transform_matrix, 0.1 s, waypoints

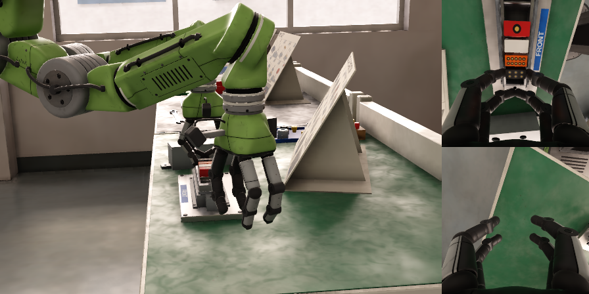R 316 -471 109, 0 1 -100, -11 99 1, 52, tips 18 -34 147, 18 34 146, -18 34 147, -18 -33 146. L 422 -43 73, 0 1 -100, -95 32 0, 28, tips 19 22 146, 18 -22 146, -18 -6 141, -18 6 141. Base. Camera -33 -1210 412, 38 89 -24, 92 -40 -3
right matrix: -0.994 -0.113 -0.002 0.316 -0.113 0.994 0.006 -0.471 0.001 0.006 -1.000 0.109; gripper: 0.052; thumb: 0.018 -0.034 0.147; index: 0.018 0.034 0.146; middle: -0.018 0.034 0.147; ring: -0.018 -0.033 0.146
left matrix: -0.315 -0.949 0.001 0.422 -0.949 0.315 0.010 -0.043 -0.010 0.002 -1.000 0.073; gripper: 0.028; thumb: 0.019 0.022 0.146; index: 0.018 -0.022 0.146; middle: -0.018 -0.006 0.141; ring: -0.018 0.006 0.141
base: 0.000 0.000 0.000

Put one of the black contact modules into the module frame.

right matrix: -0.993 -0.120 0.000 0.316 -0.120 0.993 -0.002 -0.470 0.000 -0.002 -1.000 0.109; gripper: 0.051; thumb: 0.018 -0.033 0.146; index: 0.018 0.034 0.147; ring: -0.018 -0.034 0.146
left matrix: -0.315 -0.949 -0.004 0.423 -0.949 0.315 0.001 -0.043 0.001 0.004 -1.000 0.070; gripper: 0.014; thumb: 0.019 0.004 0.139; index: 0.018 0.004 0.137; middle: -0.018 0.002 0.138; ring: -0.018 -0.002 0.138
